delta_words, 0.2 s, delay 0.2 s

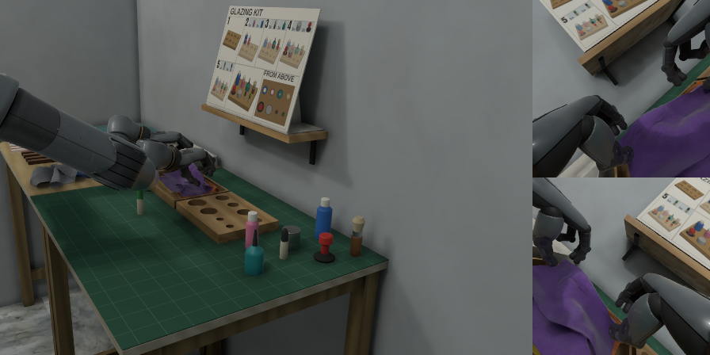R -168 469 1385, 37 84 39, 58 -54 61, 29, tips 17 24 123, 26 69 125, 6 69 124, -13 41 67. L -247 466 1532, 49 85 21, -78 53 -32, 29, tips 17 -24 123, 26 -69 125, 6 -69 124, -13 -40 67. Base. Camera 531, 1 32 95, 100 -5 0

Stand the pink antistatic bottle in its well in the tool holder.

R up 4 close 1t500500500i500500500m500500500r500500500 L up 4 near 1 tipaway 0 close 1t500500500i500500500m500500500r500500500
